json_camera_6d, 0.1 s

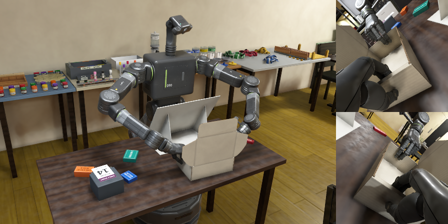R 70 247 1511, 22 85 47, 89 -37 25, 4, tips 15 43 122, 23 62 124, 6 63 123, -10 44 57, -22 42 51. L 297 217 1608, -27 94 23, 84 11 54, 5, tips 15 -44 122, 23 -64 124, 6 -65 124, -10 -43 56, -22 -41 51. Base. Camera 885, 3 -92 -40
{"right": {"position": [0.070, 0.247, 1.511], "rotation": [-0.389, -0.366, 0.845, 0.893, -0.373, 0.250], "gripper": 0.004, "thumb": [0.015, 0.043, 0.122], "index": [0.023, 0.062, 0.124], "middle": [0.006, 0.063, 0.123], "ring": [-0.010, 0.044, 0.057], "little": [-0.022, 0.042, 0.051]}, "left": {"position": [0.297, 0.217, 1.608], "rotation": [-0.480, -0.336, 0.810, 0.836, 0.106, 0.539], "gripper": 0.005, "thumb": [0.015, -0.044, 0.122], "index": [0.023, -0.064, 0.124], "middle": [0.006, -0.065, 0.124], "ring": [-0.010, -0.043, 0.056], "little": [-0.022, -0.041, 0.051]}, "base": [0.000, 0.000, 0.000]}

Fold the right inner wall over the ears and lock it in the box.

{"right": {"position": [0.070, 0.253, 1.512], "rotation": [-0.382, -0.378, 0.843, 0.895, -0.379, 0.236], "gripper": 0.000, "thumb": [0.016, 0.056, 0.116], "index": [0.023, 0.061, 0.123], "middle": [0.006, 0.062, 0.122], "ring": [-0.010, 0.043, 0.056], "little": [-0.022, 0.042, 0.051]}, "left": {"position": [0.295, 0.230, 1.618], "rotation": [-0.475, -0.367, 0.800, 0.839, 0.088, 0.538], "gripper": 0.000, "thumb": [0.017, -0.055, 0.118], "index": [0.023, -0.059, 0.123], "middle": [0.006, -0.060, 0.123], "ring": [-0.010, -0.044, 0.056], "little": [-0.021, -0.041, 0.051]}, "base": [0.000, 0.000, 0.000]}
